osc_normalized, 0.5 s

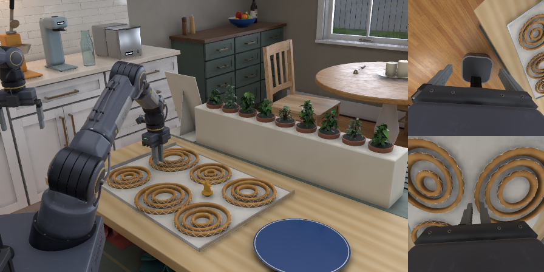R 596 -369 49, 0 0 -100, 77 -64 0, 15. L 443 49 275, 0 0 -100, 0 -100 0, 110. Base. Camera -877 -462 728, 93 -5 -37, -8 -100 -4

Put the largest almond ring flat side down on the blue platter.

[0.038, 0.019, -0.134, 0.000, 0.000, 0.000, 0.72, -0.002, 0.001, 0.001, 0.000, 0.000, 0.000, -1.00, 0.000, 0.000, 0.000]
